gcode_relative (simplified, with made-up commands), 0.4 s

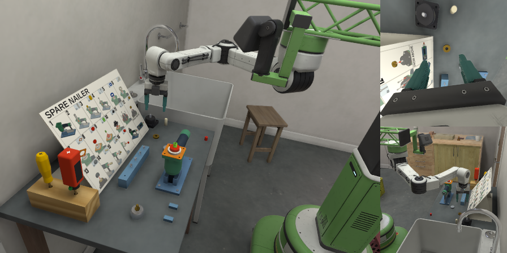R 836 8 151, 0 0 -100, -95 -30 0, 66. Base. Camera 465 900 657, 19 -83 -52, -95 -29 11

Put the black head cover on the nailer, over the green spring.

G91 G1 X46.9 Y-65.9 Z-31.0 A-0.3 B0.3 C0.1 S65.9
